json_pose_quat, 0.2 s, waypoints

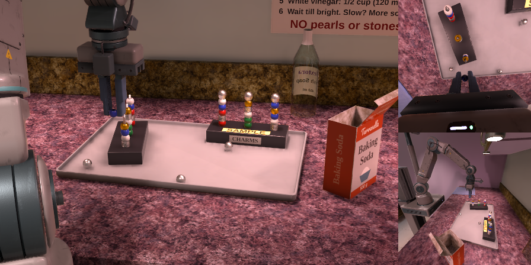R 533 13 123, -1 0 -100, -9 -100 0, 15. Base. Camera -440 -298 494, 91 14 -39, 15 -99 -1
{"arm": {"position": [0.533, 0.013, 0.123], "rotation": [0.001, 0.999, -0.045, -0.003], "gripper": 0.015}, "base": [0.000, 0.000, 0.000]}

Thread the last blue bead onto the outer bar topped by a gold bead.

{"arm": {"position": [0.562, 0.008, 0.137], "rotation": [-0.002, 0.999, -0.043, -0.001], "gripper": 0.010}}
